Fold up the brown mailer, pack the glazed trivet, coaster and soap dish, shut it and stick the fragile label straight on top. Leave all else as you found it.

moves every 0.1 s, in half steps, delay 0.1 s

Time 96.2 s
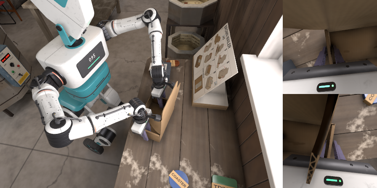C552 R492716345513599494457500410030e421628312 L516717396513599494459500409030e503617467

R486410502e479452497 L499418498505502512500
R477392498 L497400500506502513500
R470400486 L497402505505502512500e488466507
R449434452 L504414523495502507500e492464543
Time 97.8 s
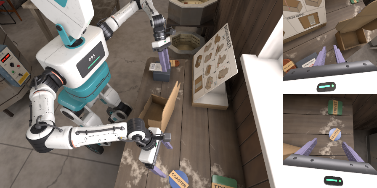C552 R517688302543590488471501404110e413625307 L522676428517587454448468421033e487620531

R629496473491492476500e584530560 L501500502
R590498482493494482500
R539500493
R510498499
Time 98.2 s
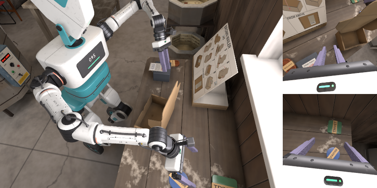C552 R542688297556582487477500403128e430632318 L522676429517587454448468421033e487620531

hold
hold
hold
hold
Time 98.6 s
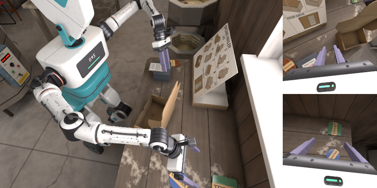C552 R543688297557581487477500403128e430632319 L522676429517587454448468421033e487620531

R501500502
hold
R501500502
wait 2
B502500500
B511500500
B526500500
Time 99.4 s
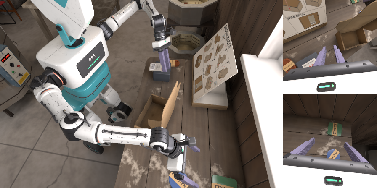C552 R543687297557581487477500403128e431632319 L522676429517587454448468421033e487620531

B541500500
B551500500
L502502499 B555500500
B554500500
